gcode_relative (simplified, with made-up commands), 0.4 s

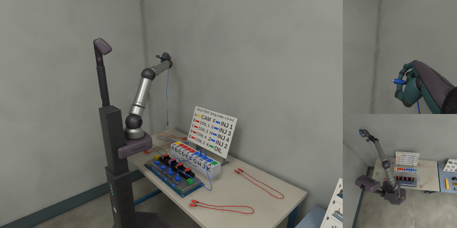R 638 465 754, 14 94 -32, 62 18 77, 2, tips 16 34 107, 21 56 109, 7 45 63, -10 43 56, -22 42 51. Base. Camera -528 -1233 903, 56 76 -32, 80 -60 -4

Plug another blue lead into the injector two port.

G91 G1 X0.9 Y0.9 Z7.1 A0.2 B-0.2 C-0.7 S0.0
M100 (thumb) 1.0 0.0 -0.8
